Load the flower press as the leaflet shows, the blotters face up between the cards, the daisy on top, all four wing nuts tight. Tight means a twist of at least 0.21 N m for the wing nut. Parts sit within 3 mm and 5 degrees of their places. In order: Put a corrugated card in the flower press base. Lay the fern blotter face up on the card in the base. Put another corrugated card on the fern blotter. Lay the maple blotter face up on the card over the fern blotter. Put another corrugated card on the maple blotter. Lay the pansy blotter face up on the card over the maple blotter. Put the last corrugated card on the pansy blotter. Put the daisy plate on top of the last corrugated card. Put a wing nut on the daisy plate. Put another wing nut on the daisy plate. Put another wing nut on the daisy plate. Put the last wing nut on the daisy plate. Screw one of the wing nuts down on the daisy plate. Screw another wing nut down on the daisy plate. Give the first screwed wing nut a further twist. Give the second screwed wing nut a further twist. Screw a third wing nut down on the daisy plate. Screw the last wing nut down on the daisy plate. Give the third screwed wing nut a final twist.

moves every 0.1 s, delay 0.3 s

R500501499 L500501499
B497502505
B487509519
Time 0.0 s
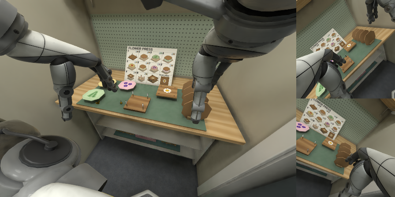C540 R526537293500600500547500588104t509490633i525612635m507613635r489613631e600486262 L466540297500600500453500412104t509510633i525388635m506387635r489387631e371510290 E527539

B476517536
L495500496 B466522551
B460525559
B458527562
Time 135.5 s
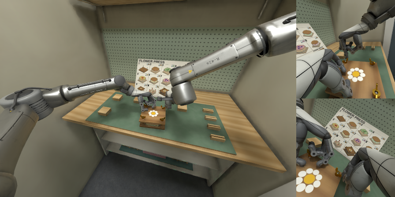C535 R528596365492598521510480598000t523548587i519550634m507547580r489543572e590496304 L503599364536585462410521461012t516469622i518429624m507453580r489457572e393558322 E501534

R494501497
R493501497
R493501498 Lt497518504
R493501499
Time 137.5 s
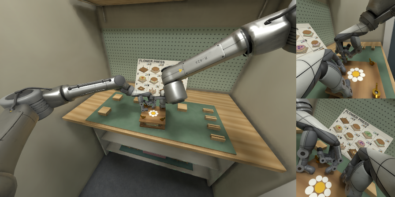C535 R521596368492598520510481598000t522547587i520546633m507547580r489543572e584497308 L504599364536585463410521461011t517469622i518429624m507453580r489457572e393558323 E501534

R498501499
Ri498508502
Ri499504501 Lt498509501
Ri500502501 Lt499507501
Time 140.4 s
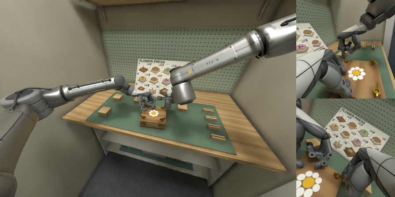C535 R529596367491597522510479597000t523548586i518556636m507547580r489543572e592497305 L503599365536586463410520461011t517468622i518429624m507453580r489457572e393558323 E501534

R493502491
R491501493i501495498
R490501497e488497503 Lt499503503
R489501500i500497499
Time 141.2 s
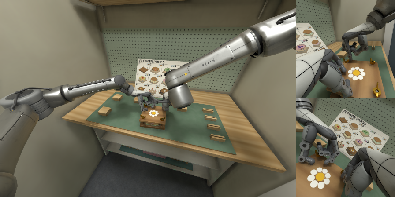C535 R524596363492597521510480597000t522547587i519548633m507547580r489543572e587496306 L503599365536586463410520461011t517468622i518429624m507453580r489457572e393558323 E501534

R498501501i500501500
R495501503
R492502506499500500500i500502501
R491501509 Lt499504503
R494501510
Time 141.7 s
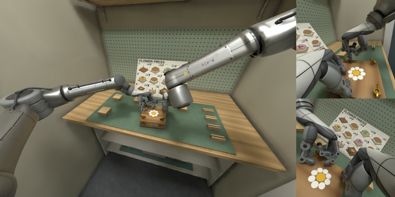C535 R523596363492597521510480597000t522547587i519548633m507547580r489543572e586496306 L503599365535586463410520461011t517469622i518429624m507453580r489457572e393558323 E501534

R498501511i499504501 Lt499505503
R500501511i499505502
R503501511i498509503 Lt499506503
R506501511
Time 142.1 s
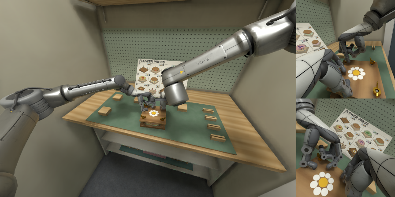C535 R521597366492598520510481598000t522547587i520545632m507547580r489543572e584497308 L503599365536586463410520461011t517468622i518429624m507453580r489457572e393559323 E501534

R509501509i498511504
R511501507i498510503
R512501504i498510503 Lt499507503
R512501501i497512504
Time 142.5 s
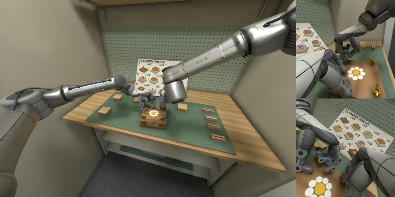C535 R522597370491598520510481598000t522547587i520546632m507547580r489543572e586498308 L503599365536586463410520461011t517468622i518429624m507453580r489457572e393559323 E501534

R510501500i497513504 Lt498508504
R507502501
Ri497512504
Ri497514504 Lt498509504
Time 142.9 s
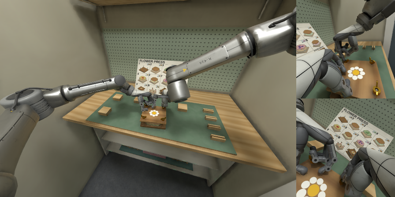C535 R525596371491598520510481598000t523548586i519548633m507547580r489543572e588498307 L503599365536586463410520461010t517468622i518429624m507453580r489457572e393559323 E501534

R505501502500501499500i497515504 Lt498510504
R499497501i498509502
R493490498501501499500i500497500
R492484490501502499500i501493499
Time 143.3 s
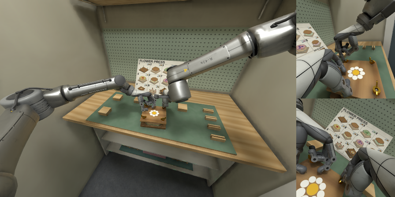C535 R526597371492598520510481598000t523548586i517559636m507547580r489543572e589498307 L503599365536586463410520461011t517468622i518429624m507453580r489457572e393559323 E501534

R494480480500503500500i501493499e495482487
R495488462499505500500i501493498e492481487
R494499448500506500500i501494498e487484491
R494505451500505499500
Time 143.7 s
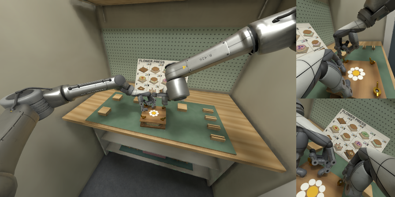C535 R523591368493597521512480597000t523548586i517558636m507547580r489543572e586493304 L503599365536586463410520461012t516469622i518429624m507453580r489457572e393558323 E501534

R495505464499503499500i500501500 Lt498509503
R498504481i500502501
R499502493
L501511497
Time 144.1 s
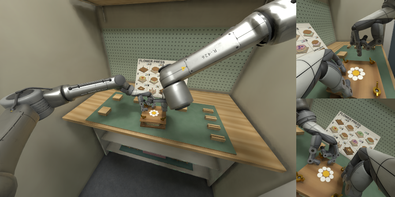C535 R521589349495597522519479596000t523548587i519550634m507547580r489543572e581488301 L503599365536586463410520461011t516469622i518429624m507453580r489457572e393558323 E501534

R500501500500500500500
hold
hold
hold
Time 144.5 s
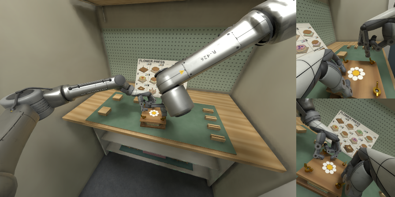C535 R520590346495598522520480596000t523548587i519551634m507547580r489543572e580488301 L503599365536586463410520461012t516469622i518429624m507453580r489457572e393558323 E501534

hold
R501502500
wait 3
R500506499
R500511498500500501500
R501513499
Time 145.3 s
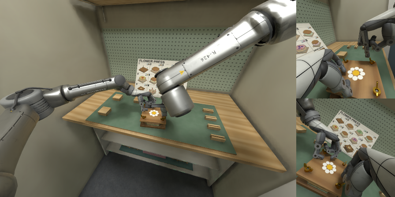C535 R520590346495598522520480596000t523548587i519551634m507547580r489543572e580488301 L503599365536586463410520461012t516469622i518429624m507453580r489457572e393558323 E501534

R502511500 Lt498510503
R507507499
R512503497
R512502493
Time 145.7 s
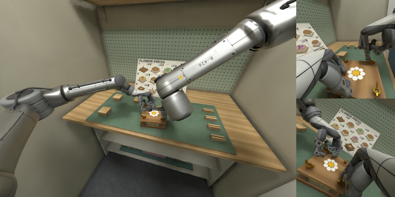C535 R520594346494597522520480596000t523548587i519551634m507547580r489543572e579491304 L503599365536586463410520461012t516469622i518429624m507453580r489457572e393558323 E501534

R509502488e505496495
R503501485e498495496
R498501485e494496499
R492501487i500497499e489497501
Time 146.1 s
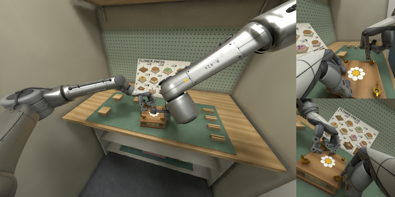C535 R525595343494597522520480596000t523548586i519553635m507547580r489543572e583490302 L503599365536586463410520461012t516469622i518429624m507453580r489457572e393558323 E501534

R487501490e485498503
R484501496i500496499e484499505
R485501503e486500505
R487502508i500498499
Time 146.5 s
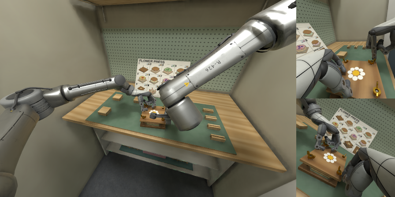C535 R522595337494597522520480596000t523548586i518553635m507547580r489543572e578489303 L503599365536586463410520461012t516470622i518429624m507453580r489457572e393558323 E501534

R490502512 Lt498509504
R497501516
R503501516i499504502
R509501513
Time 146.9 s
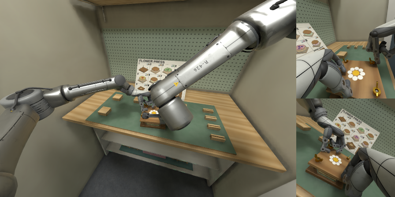C535 R516595340494598521520480596000t523548586i519547632m507547580r489543572e574490305 L503599365536586463410520461012t516469622i518429624m507453580r489457572e393558323 E501534

R514501509i498506502
R516501504i498506502
R517501498i498507502
R514502492
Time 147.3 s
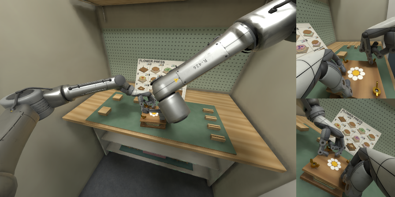C535 R519595346494597521520480596000t523548586i519547633m507547580r489543572e578491305 L503599365536586463410520461012t516469622i518429624m507453580r489457572e393558323 E501534

R511502487i499504501
R504501484i499505501e499495496 Lt498510504
R498501484i500496499e492495498
R492501487i501492498e488496501
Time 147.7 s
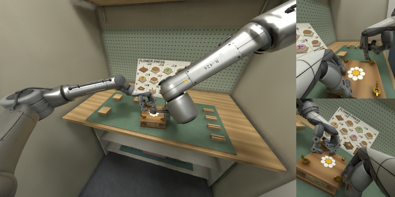C535 R525595343494597522520480596000t523548586i518557636m507547580r489543572e583491303 L503599365536586463410520461012t516469622i518429624m507453580r489457572e393558323 E501534

R487501491i501489497
R484502496i502489497
R484502502
R486501508i501493498 Lt498510503
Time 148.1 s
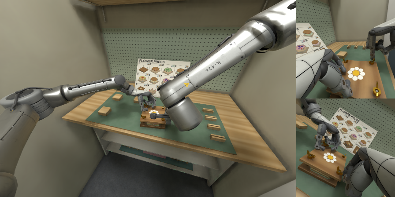C535 R522595338494597522520480596000t523548586i518557636m507547580r489543572e579489303 L503599365536586463410520461012t516469622i518429624m507453580r489457572e393558323 E501534

R490501512i500499499
R497501515
R503501516i499503501
R509501513i499505501
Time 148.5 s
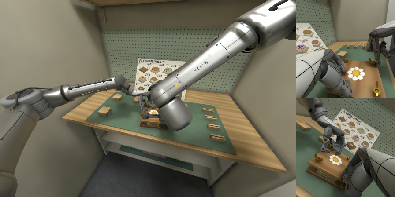C535 R516595340494598521520480596000t522547587i519547633m507547580r489543572e574490306 L503599365536586463410520461012t516469622i518429624m507453580r489457572e393558323 E501534

R513501510
R515501504i499505501
R516501498i499506502e513497493
R515501492i499506502
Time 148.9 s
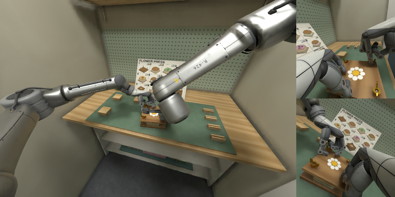C535 R519595346494597521520480596000t522547587i519548633m507547580r489543572e578492305 L504599365536586463410520461012t516469622i518429624m507453580r489457572e393558323 E501534

R511502487i499504501
R505502484i499502500
R498501484i499502500
R492501487
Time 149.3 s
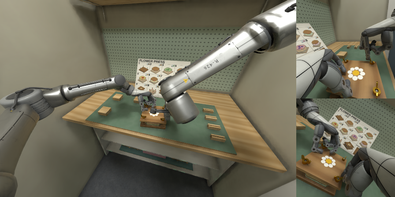C535 R525595343494597522520480596000t523548587i518553635m507547580r489543572e583491303 L503599365536586463410520461012t516469622i518429624m507453580r489457572e393558323 E501534

R487501491
R485502496
R485501502
R487501508
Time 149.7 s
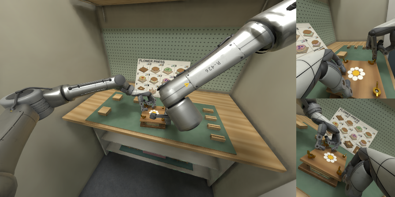C535 R522595338494597522520480596000t523548587i518553635m507547580r489543572e579490304 L503599365536586463410520461012t516470622i518429624m507453580r489457572e393558323 E501534

R490501512
R496501515i499504501e499501502
R503502516i499504501e505501500
R509502513
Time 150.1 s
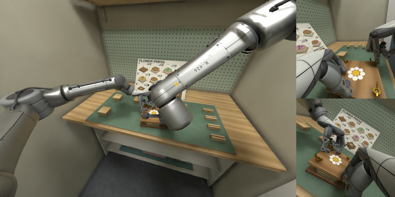C535 R516595340494597521520480596000t523548587i519550634m507547580r489543572e574491306 L503599365536586463410520461012t516469622i518429624m507453580r489457572e393558323 E501534

R513501510
R516501504
R516501498
R514502492i499506502
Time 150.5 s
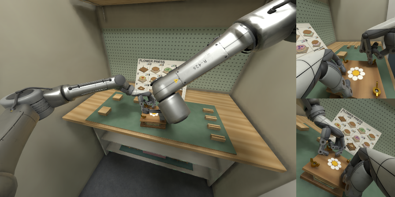C535 R519595346494597521520480596000t522547587i519549633m507547580r489543572e578491305 L504599365536586463410520461012t516469622i518429624m507453580r489457572e393558323 E501534

R511502487i499506502
R504502485
R498501486
R496501491i500499500
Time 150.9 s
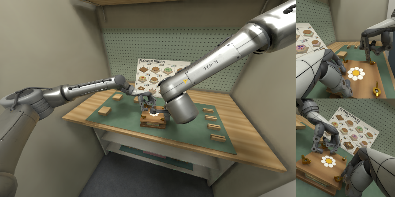C535 R525595343494597522520480596000t523548587i518555636m507547580r489543572e583491303 L503599365536586463410520461012t516469622i518429624m507453580r489457572e393558323 E501534

Ri500495499
Ri501494498 Lt498509504
Ri501493498
Ri501493498
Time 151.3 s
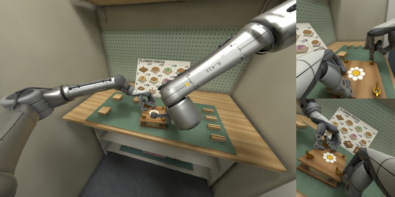C535 R524595339494597522520480596000t523548586i517559637m507547580r489543572e581490303 L503599365536586463410520461012t516470622i518429624m507453580r489457572e393558323 E501534

hold
Ri500495499
Ri501494498
Ri501494498
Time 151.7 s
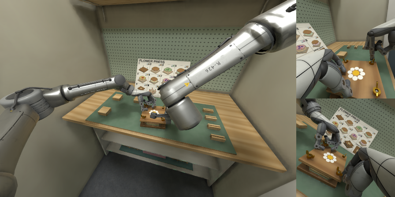C535 R524595339494597522520480596000t523548586i518555636m507547580r489543572e581491303 L503599365536586463410520461012t516469622i518429624m507453580r489457572e393558323 E501534

Ri501494498
hold
Ri500497499
Ri500498499
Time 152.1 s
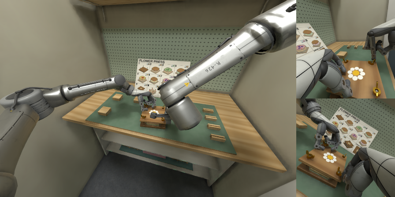C535 R524595339494597522520480596000t523548586i519551634m507547580r489543572e581490303 L503599365536586463410520461012t516469622i518429624m507453580r489457572e393558323 E501534

R499501498 Lt498510503
R495501494499499500500
R491501492i500499500
R487501496e484497503
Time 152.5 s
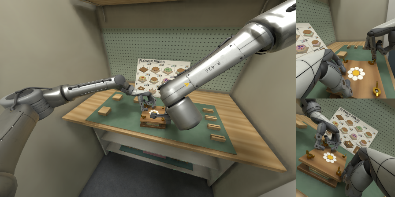C535 R524595339494597522520480596000t523548587i519550634m507547580r489543572e581490303 L503599365536586463410520461012t516469622i518429624m507453580r489457572e393558323 E501534

R485501502i500499500
R486501508i499502501
R490502512
R496501514
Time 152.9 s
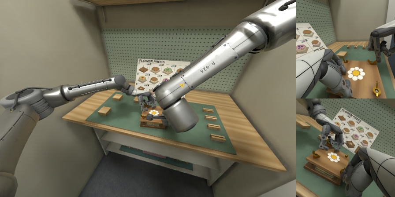C535 R519596338494598521519481596000t523548587i519549634m507547580r489543572e576490305 L503599365536586463410520461012t516469622i518429624m507453580r489457572e393558323 E501534

R502501515i499505502
R508501514i499505502
R513501510i499506502
R516502504i498507502
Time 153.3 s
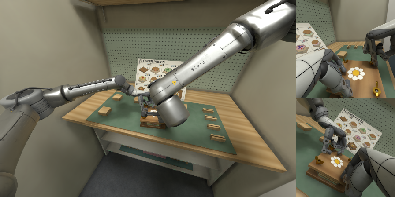C535 R516596343494598520519481596000t523548587i519547633m507547580r489543572e575491306 L504599365536586463410520461012t516469622i518429624m507453580r489457572e393558323 E501534

R517502499i499506502
R515501493
R511501488i499505502
R505501485e500496496 Lt498509504
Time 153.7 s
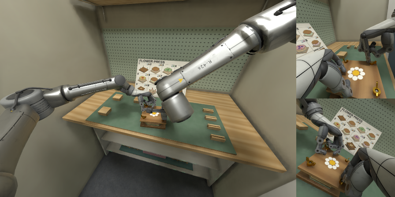C535 R522596345494598521519481596000t523548587i519551634m507547580r489543572e582492305 L504599365536586463410520461012t516469622i518429624m507453580r489457572e393558323 E501534

R499502484e493495498
R494502486i500498499
R489501490i500497499
R485501495i500496499
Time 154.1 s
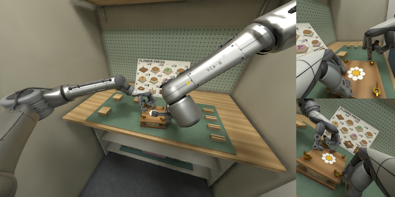C535 R524596340494598521519481596000t523548586i518557636m507547580r489543572e582490303 L503599365536586463410520461012t516469622i518429624m507453580r489457572e393558323 E501534

R484501500
R486501507i500498499
R489501512i500498499
R495502515
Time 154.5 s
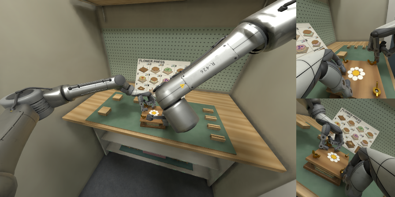C535 R519596337494598521519481596000t523548586i518553635m507547580r489543572e576490305 L503599365536586463410520461012t516469622i518429624m507453580r489457572e393558323 E501534

R501502515
R507501514i499504502
R511501511i499505502
R514501507i499506503
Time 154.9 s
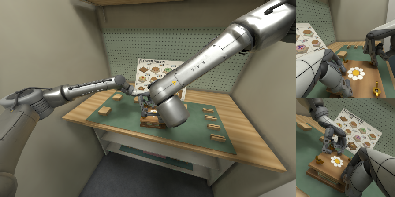C535 R516596343494598520519481596000t523548586i519547632m507547580r489543572e575492306 L503599365536586463410520461012t516469622i518429624m507453580r489457572e393558323 E501534

R515501502i499505502e512498495
R515501496 Lt498510503
R514501492i499504501
R510502488i499502501
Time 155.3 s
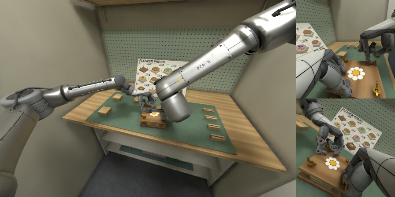C535 R521596346494598521519481596000t523548587i519549634m507547580r489543572e581492305 L503599365536586463410520461011t516469622i518429624m507453580r489457572e393558323 E501534

R506502486
R501502485 Lt498510504
R496501486i501494498
R491501488i501493498
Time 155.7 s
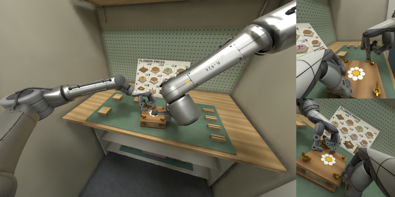C535 R525596342494598521519481596000t523548586i517559636m507547580r489543572e583491303 L503599365536586463410520461012t516469622i518429624m507453580r489457572e393558323 E501534

R488501491i501495499
R486501495i501490497
R484501499i501492498
R485501503i501495498 Lt499506503
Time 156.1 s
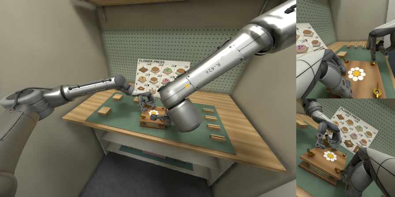C535 R522596337494598521520481596000t523548586i518558636m507547580r489543572e580491304 L503599365535586463410520461014t516471622i518429624m507453580r489457572e393558323 E501534

R487501507
R489501510e492500501 Lt499504503
R492501511 Lt499503503
R496501512i500499500 Lt499502503
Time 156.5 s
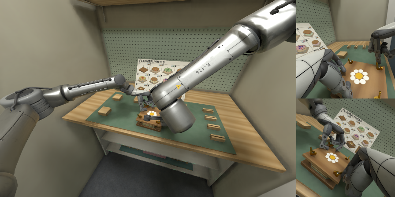C535 R517596338494598521520481596000t523548586i519551634m507547580r489543572e575491306 L503599365535586463410520461016t516473623i518429624m507453580r489457572e393558323 E501534

R499501513 Lt499502503
R502501512i499505502 Lt500501503
R506502510i499505502 Lt500501502
R509501508 Lt500501502
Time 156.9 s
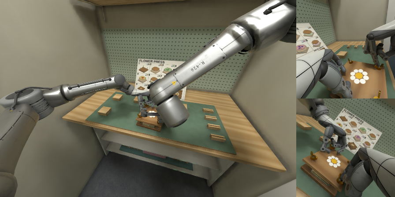C535 R516596343494598521519481596000t523548587i520546632m507547580r489543572e575491306 L503599365535586463410520461015t516472623i518429624m507453580r489457572e393558323 E501534

R510501505 Lt500500502r500500499
R511502502i500501500
R510502500 Lt500499502
R506501499 Lr500501499
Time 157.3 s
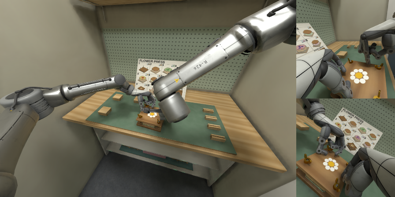C535 R519596346494598521519481596000t523548586i519551634m507547580r489543572e579492306 L503599365535586463410520461014t516472622i518429624m507453580r489456572e393558323 E501534

Lt500499502
Lt500499502m500499501r500501500
hold
R500499500
